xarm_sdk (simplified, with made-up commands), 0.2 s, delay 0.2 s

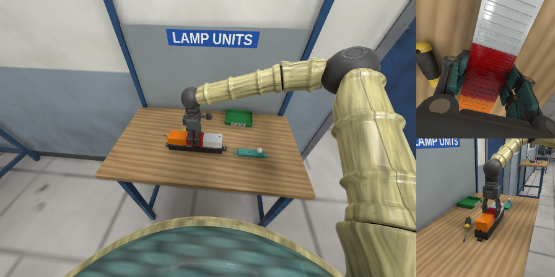R 666 129 76, 1 0 -100, -100 0 -1, 58. Camera 130 8 656, 68 7 -73, 10 -99 0
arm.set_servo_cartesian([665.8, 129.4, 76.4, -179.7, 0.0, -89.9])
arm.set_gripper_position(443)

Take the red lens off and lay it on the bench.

arm.set_servo_cartesian([664.4, 130.0, 104.8, -179.6, 0.0, -89.9])
arm.set_gripper_position(413)
